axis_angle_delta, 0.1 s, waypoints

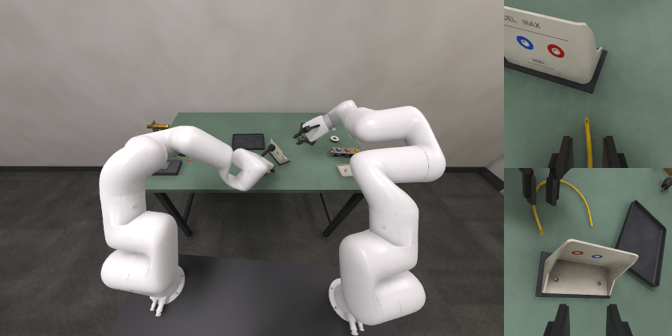R 707 -194 153, 7 70 -71, 75 43 50, 30. L 586 -41 58, 52 -48 -70, -67 -74 0, 24. Camera -23 6 705, 67 5 -74, 7 -100 0

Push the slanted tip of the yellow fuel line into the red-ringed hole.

right position: 0.1 0.0 0.0
left position: 0.0 -0.2 -2.5; rotation: 0.79 0.35 0.50 0.5
